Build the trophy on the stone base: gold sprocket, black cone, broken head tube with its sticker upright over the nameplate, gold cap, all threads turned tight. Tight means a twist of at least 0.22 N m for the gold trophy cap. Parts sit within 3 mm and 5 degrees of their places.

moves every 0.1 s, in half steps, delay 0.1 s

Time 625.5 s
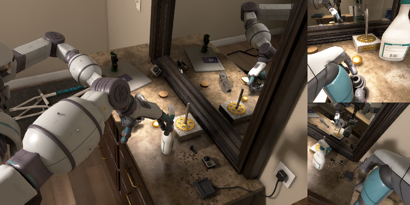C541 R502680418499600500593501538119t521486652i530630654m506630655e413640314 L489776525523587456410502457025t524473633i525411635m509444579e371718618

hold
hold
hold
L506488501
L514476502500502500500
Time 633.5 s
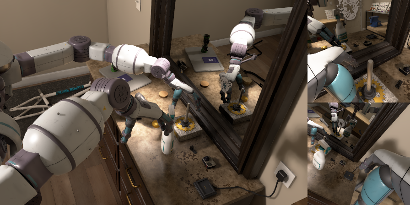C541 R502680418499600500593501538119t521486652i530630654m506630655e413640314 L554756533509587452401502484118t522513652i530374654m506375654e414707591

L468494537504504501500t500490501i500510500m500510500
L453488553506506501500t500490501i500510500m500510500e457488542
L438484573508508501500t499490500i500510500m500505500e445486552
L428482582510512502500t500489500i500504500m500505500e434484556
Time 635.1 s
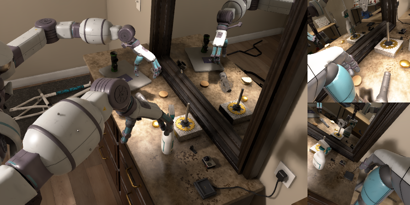C541 R502680418499600501593501538119t521486652i530630654m506630655e413640313 L498744596500597477401503511078t522491653i530393655m506393654e358700624

L423482587510512500500
L423484587510512500500
L423484587510510500500e431490511
L423482587510510500500
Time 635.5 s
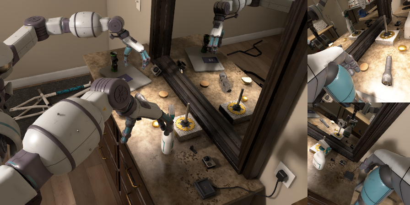C541 R502680418499600501593501538119t521486652i530630654m506630655e413640313 L482741614500599485402503520078t522491653i530393655m506393654e343699627

L423482587510512500500
L424484585510512500500
L424486585511510498500
L426484583511510498500e445490501
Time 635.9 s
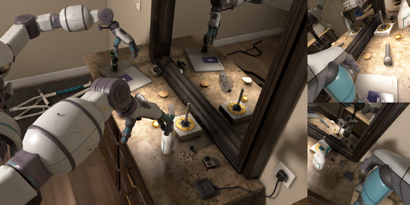C541 R502680418499600501593500538119t521486652i530630654m506630655e413640313 L466737632501600492404503528078t522491653i530393655m506393654e330698628

L433486576508510499500e452488498
L443486564506508499500
L460494546506506501500
L475496530504504501500
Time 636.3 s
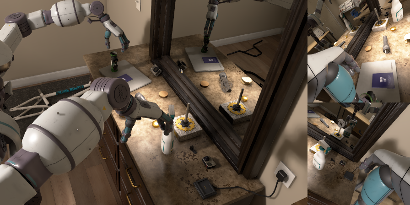C541 R502680418499600500593501538119t521486652i530630654m506630655e413639313 L452735647502600498406503534078t522491653i530393655m506393654e322696627

L490496513502502500500
hold
hold
hold
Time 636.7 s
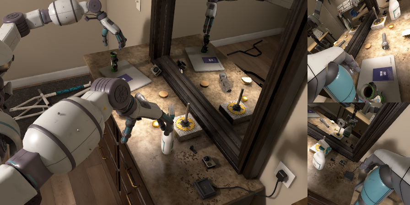C541 R502680418499600500593501538119t521486652i530630654m506630655e413639313 L450734649502600499406503535078t522491653i530393655m506393654e321696627

L500510500t500498500i500501500m500502500
L502524500t500495500i500504500m500505500
L502542500
L502554500t500495500i500504500m500505500
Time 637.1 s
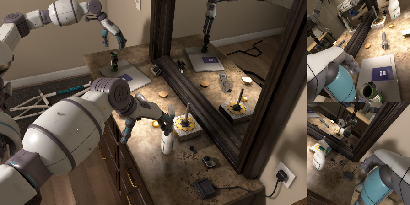C541 R502680418499600500593501538119t521486652i530630654m506630655e413639313 L450737649502600499406502535072t522488653i530396655m506396655e321698627

L500554500t500496500i500505500m500505500
L500548500t500496500i500505500
L500532500t500499500i500501500m500501500
L500518500t500495500i500503500m500502500
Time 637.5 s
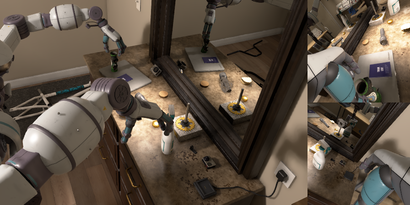C541 R502680418499600500593501538119t521486652i530630654m506630655e413639313 L451748649502600499406502535062t522483653i530401655m506401655e321700627

Lt499499500i500501500m500501500
Lt500497500i500503500m500502500
L500500500t500501500i501500500m499500500
hold
Lt500499500i500502500m500502500
Lt500495500i500505500m500505500
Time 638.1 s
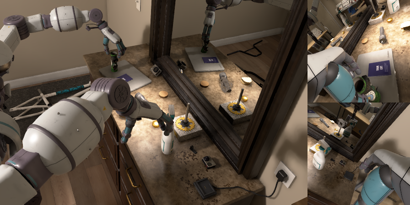C541 R502680418499600500593501538119t521486652i530630654m506630655e413639313 L451749649502600499406502535058t522481653i530403655m505403655e321700627

Li500505500
Lt500495500i500506500m500505500
Lt500496500i500506500m500505500
Lt500496500i500506500m500505500
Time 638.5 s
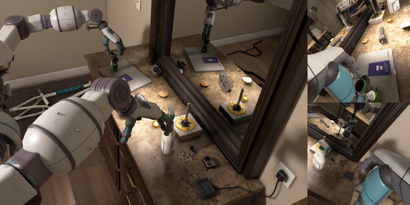C541 R502680418499600500593501538119t521486652i530630654m506630655e413639313 L451749649502600499406502535046t522476653i530410655m505409655e321700627

Lt500496500i500506500m500505500
Lt500496500i500506500m500505500
Lt499500500i500506500m500505500
Li500501500m500505500
